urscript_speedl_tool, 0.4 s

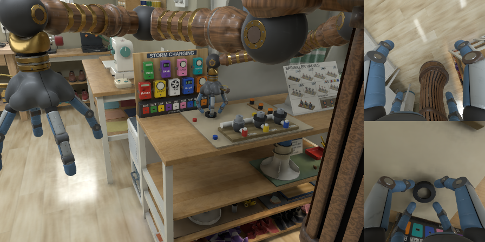R 170 595 1477, 0 100 0, -100 0 4, 76, tips 0 -48 179, 48 0 178, 0 48 179, -48 1 179. L -293 313 550, 0 100 0, -65 1 76, 195, tips 0 110 179, 110 0 179, 0 -110 179, -110 0 179. Camera 639, 0 41 91, 100 0 0

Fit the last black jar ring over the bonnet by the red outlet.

speedl(in_tool([-0.001, -0.001, 0.037, 0.00, 0.00, 0.00]), a=5) # right
rq_move(171) # right
set_thumb([0.000, 0.014, 0.000]) # right
set_index([-0.014, 0.000, 0.000]) # right
set_middle([-0.002, -0.016, 0.000]) # right
set_ring([0.018, 0.000, 0.000]) # right
speedl(in_tool([0.000, 0.000, 0.000, 0.00, 0.00, 0.00]), a=5) # left
rq_move(0) # left
set_thumb([0.000, 0.000, 0.000]) # left
set_index([0.000, 0.000, 0.000]) # left
set_middle([0.000, 0.000, 0.000]) # left
set_ring([0.000, 0.000, 0.000]) # left
